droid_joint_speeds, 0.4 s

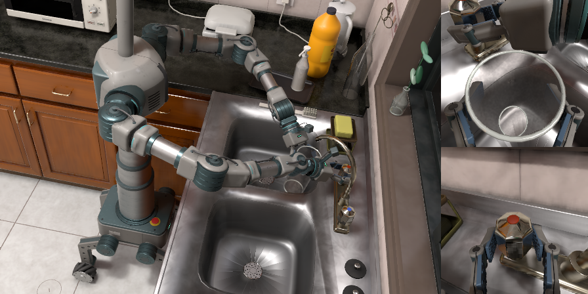R joints 90 23 -104 63 30 -18 -109, 808 -95 70, 86 34 -37, 37 -93 0, 51. L joints 87 20 -97 77 -112 24 24, 679 -68 44, 55 -64 -54, -74 -67 4, 87. Torso joints 347. Base. Camera 468 -1264 1325, -6 68 -73, 98 18 8

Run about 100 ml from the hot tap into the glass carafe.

[0.02, 0.01, -0.05, 0.00, 0.05, 0.06, -0.03, 0.57, 0.00, -0.01, 0.00, 0.00, -0.02, 0.01, 0.02, 0.19, 0.000, 0.000, 0.000, 0.000]
